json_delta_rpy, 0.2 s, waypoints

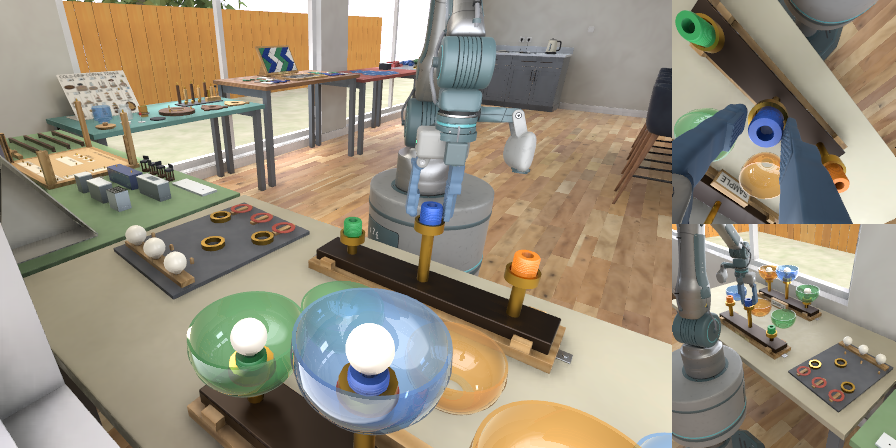R 259 323 190, 1 1 -100, -82 57 -1, 46. Base. Camera 737 805 484, -43 -79 -44, -88 47 1

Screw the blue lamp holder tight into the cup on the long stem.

{"arm": {"position": {"x": -3.7, "y": -8.7, "z": -0.2}, "rotation": {"roll": -0.5, "pitch": 0.0, "yaw": 27.0}}}
